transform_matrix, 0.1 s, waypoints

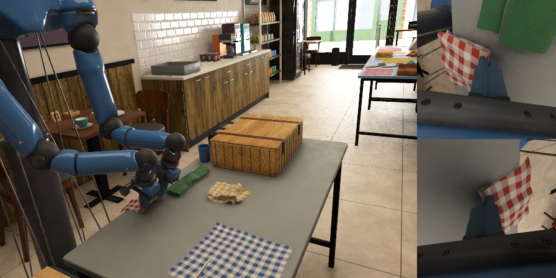R 378 93 834, -34 16 -92, -94 0 35, 3. L 378 188 833, -34 -17 -92, 94 0 -35, 3. Base. Camera 1139 -663 1451, -49 80 -34, 87 49 -7
right matrix: -0.061 -0.937 -0.344 0.378 -0.987 0.005 0.162 0.093 -0.151 0.349 -0.925 0.834; gripper: 0.003
left matrix: -0.055 0.938 -0.342 0.378 0.986 -0.003 -0.167 0.188 -0.158 -0.347 -0.925 0.833; gripper: 0.003
base: 0.000 0.000 0.000

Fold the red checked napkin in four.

right matrix: -0.071 -0.912 -0.405 0.406 -0.987 0.006 0.160 0.093 -0.144 0.411 -0.900 0.827; gripper: 0.000
left matrix: -0.061 0.924 -0.377 0.406 0.987 -0.001 -0.163 0.189 -0.151 -0.382 -0.912 0.827; gripper: 0.004
base: 0.000 -0.001 0.000
